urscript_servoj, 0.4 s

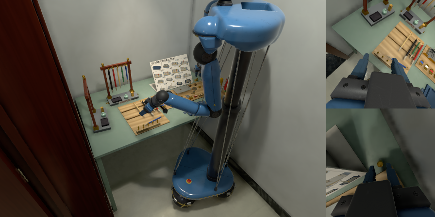R joints 79 17 68 4 -71 -14, 190 -714 871, 11 -23 -97, -91 -41 0, 31. L joints 16 -21 135 24 -79 -24, 420 222 1063, 62 -23 -75, -23 -97 11, 62. Torso joints 822. Base. Camera 13 1146 1851, 23 -76 -61, -96 -28 -1
servoj([1.3806, 0.2990, 1.1864, 0.0665, -1.2354, -0.2499]) # right
rq_move(170) # right
servoj([0.2799, -0.3668, 2.3584, 0.4144, -1.3865, -0.4165]) # left
rq_move(88) # left
set_torso([0.822])
set_base([0.000, 0.000, 0.0000])

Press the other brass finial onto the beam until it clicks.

servoj([1.3779, 0.3042, 1.1742, 0.0660, -1.2280, -0.2483]) # right
rq_move(89) # left
set_base([0.000, 0.000, 0.0001])
